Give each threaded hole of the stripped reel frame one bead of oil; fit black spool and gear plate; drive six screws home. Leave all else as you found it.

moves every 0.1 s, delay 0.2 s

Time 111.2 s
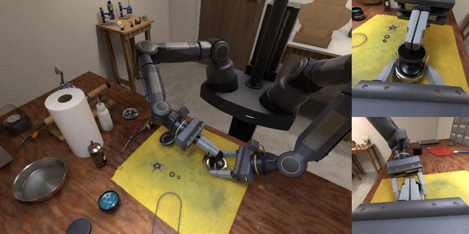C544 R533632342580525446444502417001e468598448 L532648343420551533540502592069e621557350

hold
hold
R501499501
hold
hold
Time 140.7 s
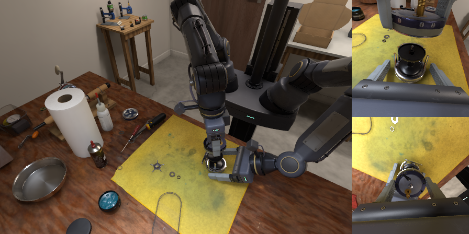C544 R530625345517598492498509600069e509549426 L532648343421551534540502592093e623558349

L500499501499500500460
L501499501500500500490
L501499501500500500490
L500499501500500500490
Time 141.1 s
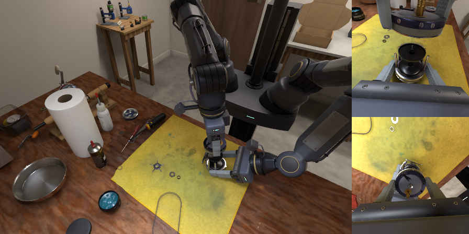C544 R530625345517598492498509600069e509549426 L532648343421551533540503591069e623558349

hold
hold
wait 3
R501504499
R502509498500499500500
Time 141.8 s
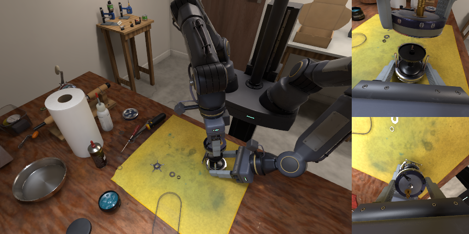C544 R530625345517598492498509600069e509549426 L532648343421551534540502591069e623558349

R502512499
R502512500
R502512500
R502511500
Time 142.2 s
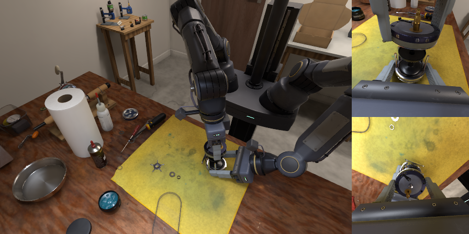C544 R531629344517598492497509600069e509551424 L532648343421551534540502591069e623558349

R501509501
R501506501
hold
hold
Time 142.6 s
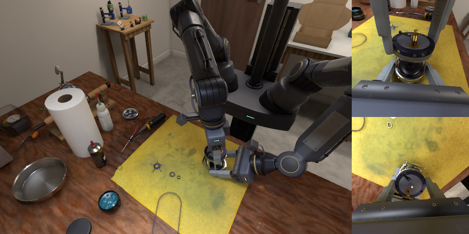C544 R531634343517598492497509600069e509552422 L532648343421551534540502591069e623558349

hold
R500500501
R501503500
R501505500
R502506500
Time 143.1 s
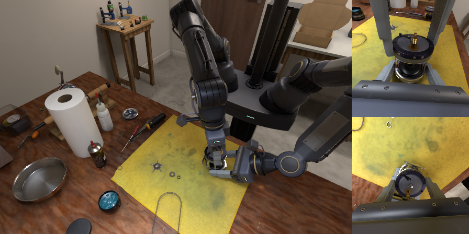C544 R531635343517598492497509600069e509553422 L532648343421551534540502591069e623558349

R502509501
R502512500
R502512500
hold
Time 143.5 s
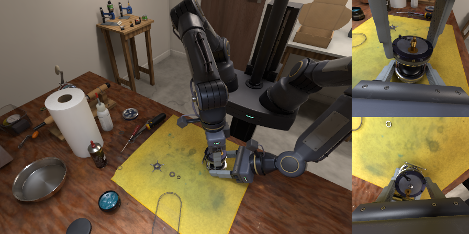C544 R532636343517598492497509600069e509553421 L532648343421551533540503592069e623558349

R501509501500500501500
hold
hold
R500503501
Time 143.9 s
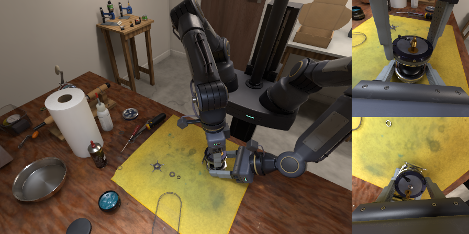C544 R532637343516598492497509600069e509553421 L532648343421551534540502592069e623558348

R500499502
R499497502
R499495502
hold
hold
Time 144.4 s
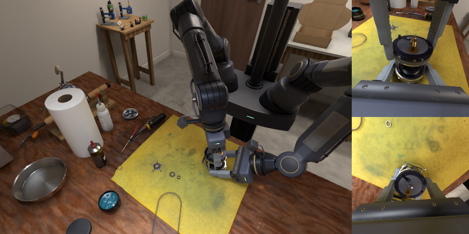C544 R532636343516598492497509600069e509553421 L532648343421551534540502591069e623558349

hold
hold
R501500501
R501501501
R501504501
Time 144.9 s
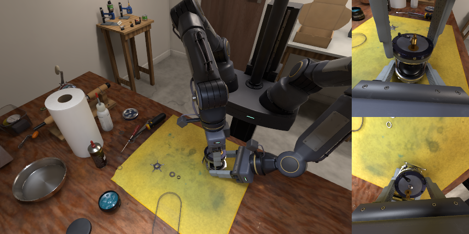C544 R531636343516598492497509600069e509553422 L532648343421551534540502591069e623558349

R501506501
R501507501
R501509501
R502512500
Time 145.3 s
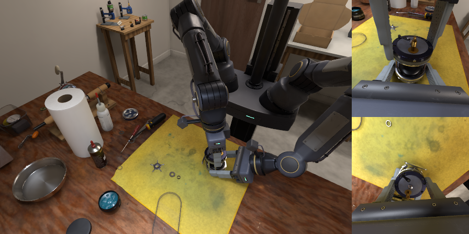C544 R532637343516598492497509600069e509553421 L532648343421551534540502591069e623558348

R502515500
hold
hold
hold
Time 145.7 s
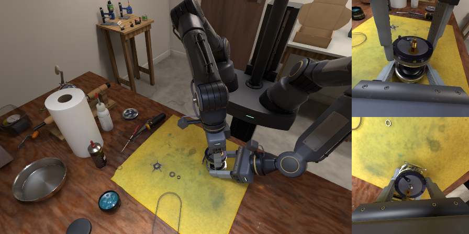C544 R532637343516598492497509600070e509554421 L532648343421551533540502592069e623558348

hold
R500504501
R500499502
R499497502
R499495502
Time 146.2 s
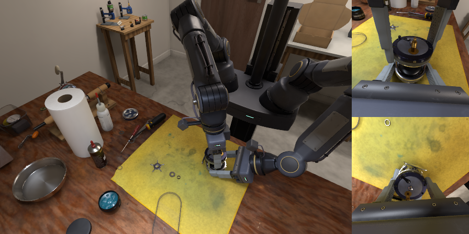C544 R532638343516598492497509600069e509554420 L532648343421551533540502592069e623558349

hold
hold
hold
R500498501500499500513
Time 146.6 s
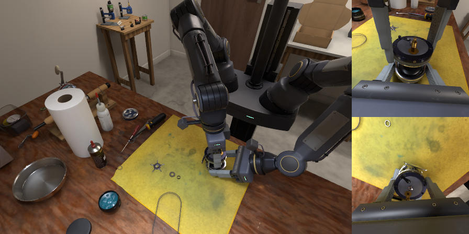C544 R532637343516598492497509600069e509553421 L532647343421551533540502592069e623558349

R500500501500499500519
L501501501500500500500
hold
hold
hold
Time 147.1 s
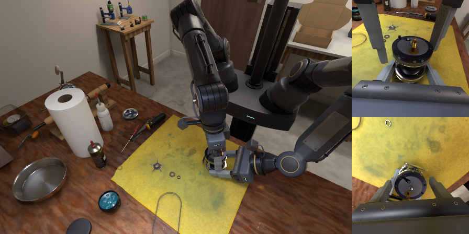C544 R532638343516598492497509600088e509553421 L532648343421551533540502592069e623558349

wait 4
R501500501
hold
R500500501
hold
R500499502500501500460
R500499502500501500460
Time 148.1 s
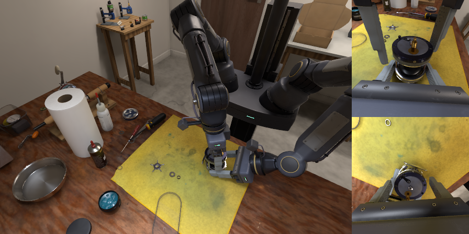C544 R532638343516598492496509600088e509554421 L532648343421551533540502592069e623558349

R500499501499500500460
hold
R500499501500500500460
R500500501500500500460
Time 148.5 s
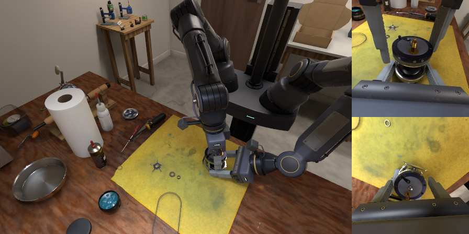C544 R532638343516598491497509600076e509553421 L532648343421551533540502592069e623558349

R500500501500500500490
R500499502500500500490
R500499502500500500490
hold
hold
R501500501
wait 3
R500499501500501499500
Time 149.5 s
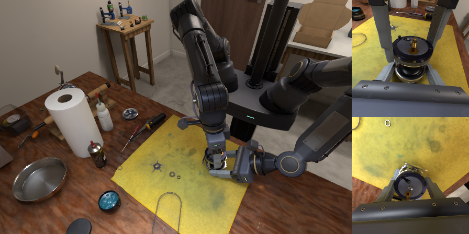C544 R532638343516598491497509600069e509553421 L532648343421551533540502592069e623558349

hold
R500499501500502500500
R501499501501503500500
hold
R500500501
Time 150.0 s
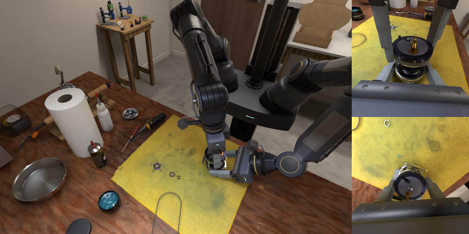C544 R532638343516598491498509600069e509553421 L532648343421551534541502591069e623558349

hold
hold
R500499501500500500500
R500498501500499500500
R500497502500499500500
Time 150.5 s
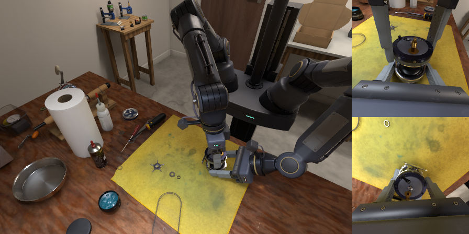C544 R532638343516598492498509600069e509553421 L532648343421551535541502591069e623558349

R500495502
R500494502
R500492502 L501501500
R499491502 L501503500
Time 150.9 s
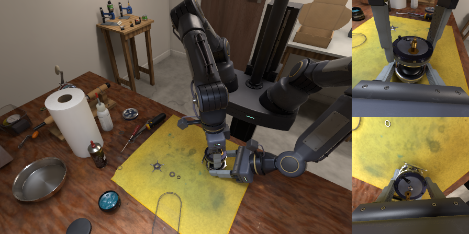C544 R532637343516598492497509600069e509553421 L532648343421551534540502592069e623558349

R499491502
R499490502 L502505500
R500494501
R500496501
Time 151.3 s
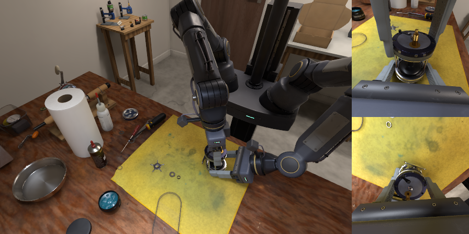C544 R531635343516598492497509600069e509552422 L532648343420551533540502592069e623558348

hold
hold
hold
R500501501498502499500
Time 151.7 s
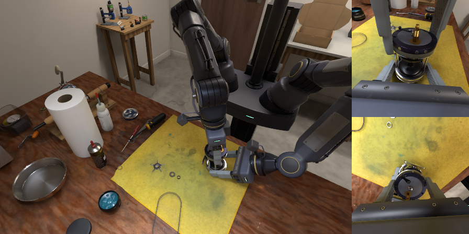C544 R531634343516598492497509600069e510552422 L532648343420550533540502592069e623559348

R500504501497503498500
R501505500
R501505500
hold
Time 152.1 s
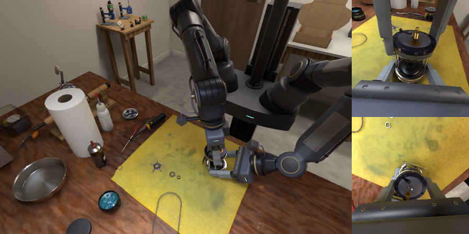C544 R531635343518598489500511599069e509552423 L532648343420550533540502592069e623559348

hold
R500499501
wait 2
R500500501500501500500
R501502501
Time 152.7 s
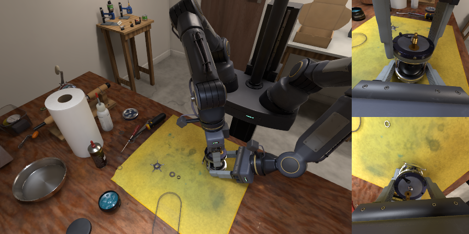C544 R532637343518598489500511599069e509553422 L532648343420550533540502592069e623559348

R501503501
R501503501
hold
hold
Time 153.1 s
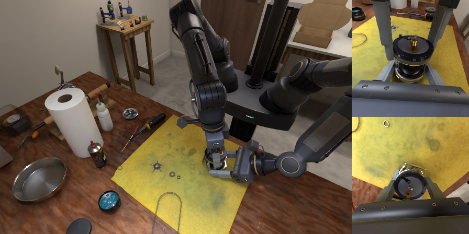C544 R532638343517598489501511599069e509553422 L532648343420550533540503592069e623559348

R500501501
R500500501500500500512
hold
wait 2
R500498501
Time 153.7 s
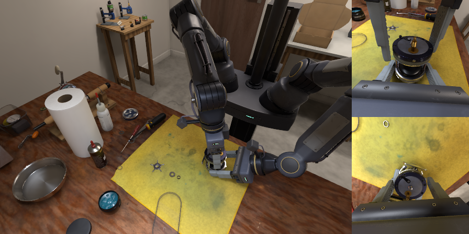C544 R532638343517598490501510599081e509553422 L532648343420550533540502592069e623559348

R499493502
R499488502 L501502501
R498486502
R498486502
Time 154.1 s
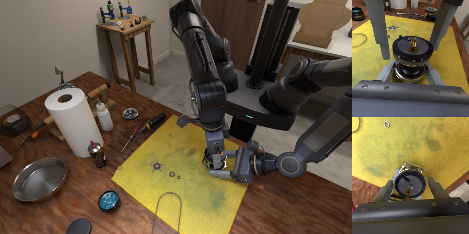C544 R532636343517598489501511599081e509553422 L532648343420550533540502592069e623559348

R499491502
hold
hold
R500499501500500500469
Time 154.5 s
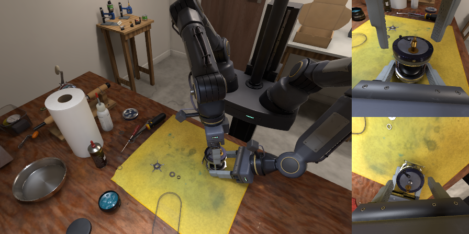C544 R531632344517598489501511599081e509551424 L532648343420550533540502592069e623559348

hold
hold
hold
hold
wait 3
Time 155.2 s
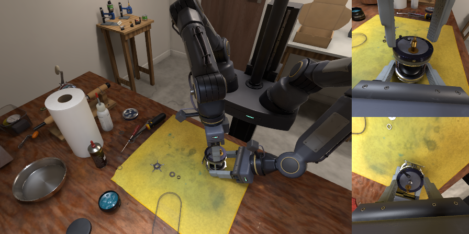C544 R531632344517598490501511599054e509551424 L532648343420550533540502592069e623559348

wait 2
R501502501
R501504500
R501506500
R501509500
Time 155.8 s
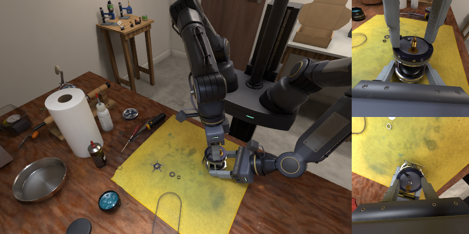C544 R531632344517598489501511599050e509551424 L532648343420550533540502592069e623559348

R502512500
R502516499
hold
hold
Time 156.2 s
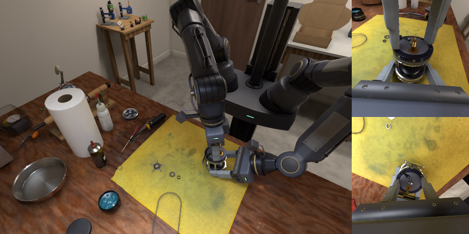C544 R531633344517598490501510599051e509551423 L532648343420550533540503592069e623559348

R502511499
R501506500
R500501501
R500497501
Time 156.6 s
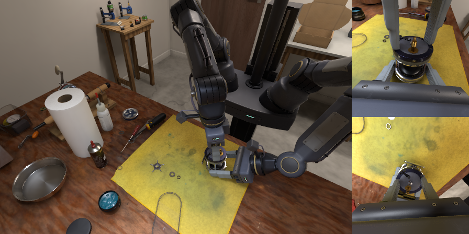C544 R531633344517598491500510600051e509552423 L532648343420550533540503592069e623559348

R500496501
hold
hold
hold
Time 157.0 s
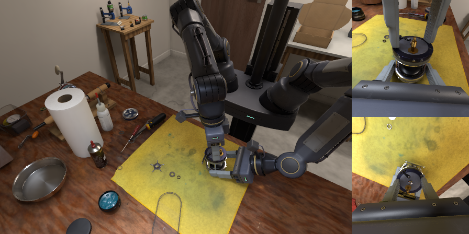C544 R531632344517598490501510599050e509551424 L532648343420550534540502592069e623559348

R500499501499501500531
hold
R500499501500500500500
hold
hold
